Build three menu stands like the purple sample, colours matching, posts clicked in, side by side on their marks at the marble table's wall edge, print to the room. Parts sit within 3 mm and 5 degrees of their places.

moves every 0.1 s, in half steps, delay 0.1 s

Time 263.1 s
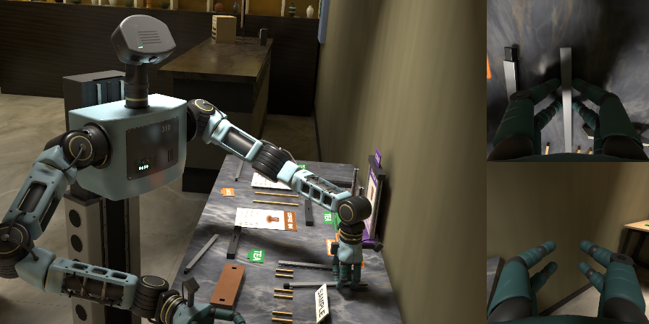C519 R504652436579503439439499421033t518475630i519525631m481525631r481475631e387634482 L580689549500600500507500400013t519511631i519483632m481485632r481513631e528624605

Lt500493497i500511496m500512496r500489496
Lt500480489i500531483m500532482r500469482
Lt500469479i500545465m500545464r500456464
Lt499467476i500548459m500548457r500454457
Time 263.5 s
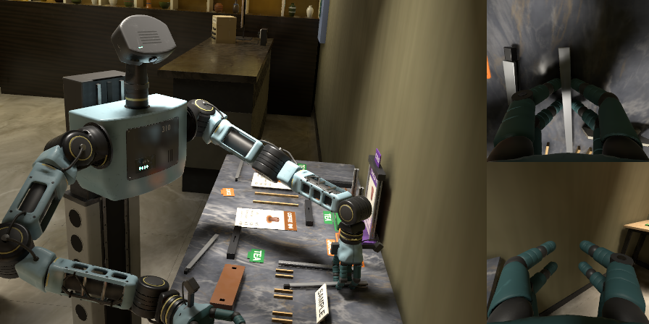C519 R504652436579503439439499421033t518475630i519525631m481525631r481475631e387634482 L580689549500600500507500400008t519509630i519485631m481487631r481511631e528624605

hold
L497492501i500548459r500455459
L497480501t500469478
L497456501
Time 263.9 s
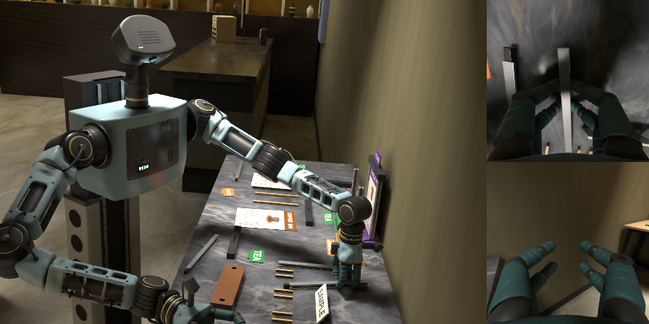C519 R504652436579503439439499421033t518475630i519525631m481525631r481475631e387634482 L580689549500600500507500400006t518508629i519485631m481487631r481509630e528624605

L498438503e516480516
L498446503
L498466503
hold
